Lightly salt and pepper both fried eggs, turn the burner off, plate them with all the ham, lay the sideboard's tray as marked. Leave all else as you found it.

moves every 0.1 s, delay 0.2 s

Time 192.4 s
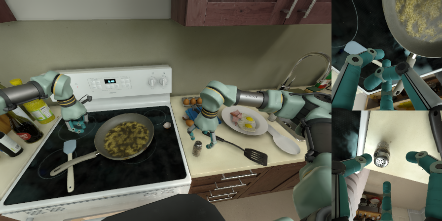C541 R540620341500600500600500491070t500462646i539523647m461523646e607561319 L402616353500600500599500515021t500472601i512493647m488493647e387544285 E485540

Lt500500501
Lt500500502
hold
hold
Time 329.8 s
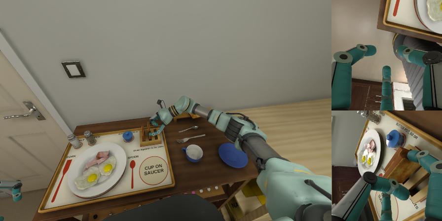C540 R475632373415551484550586510068t500528601i542524647m457524648e570591329 L380616275500600501560500580044t500530647i526485647m474485647e357557209 E485540

R502516499
R502511499
R501506499
hold
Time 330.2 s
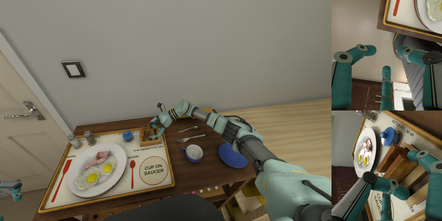C540 R475638373415551484550586509068t500528602i542524647m457524648e568594328 L380616275500600501560500580044t500530647i526485647m474485647e357557209 E485540

hold
hold
hold
Rt500500501i506504500m494504500
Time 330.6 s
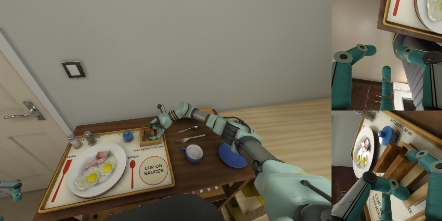C540 R475640373415550484550586510068t500528601i542524647m457523647e567595328 L380616275500600501560500580044t500530647i526485647m474485647e356557209 E485540

hold
Ri506504500m494504500
Rt500500499i506503500m494504500
Ri505503499m496503499
Rt500500501m498502499
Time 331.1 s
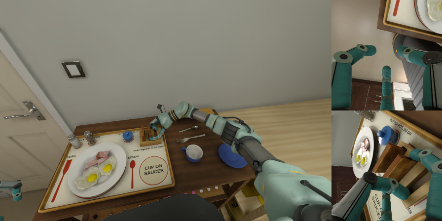C540 R475640373415551484550586510076t500528602i547527648m451527648e567595328 L380616275500600501560500580044t500530647i526485647m474485647e357557209 E485540

Rt500500501
hold
hold
Rt500500499
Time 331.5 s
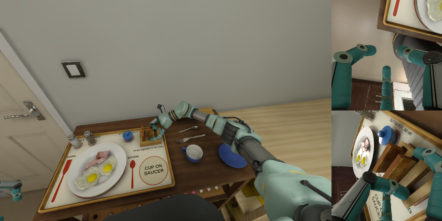C540 R475640373415551484550586510082t500528603i551530647m448529647e567595328 L380616275500600501560500580044t500530647i526485647m474485647e357557209 E485540

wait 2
R502495499501500500500t500500499
R504492499502499499500
R511486502505496497500t500499500
R519483506509491494500
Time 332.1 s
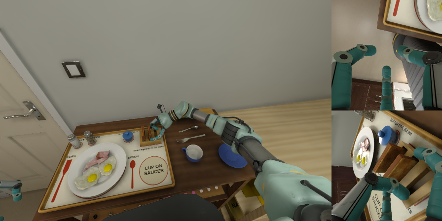C540 R475639373415551484550586510083t500528601i552530647m448530647e568595328 L380616275500600501560500580044t500530647i526485647m474485647e357557209 E485540

R532482512517485490500
R544485516523479486500t500499500
R554490520529475483500t500500499
R558495521531472482500t500500498
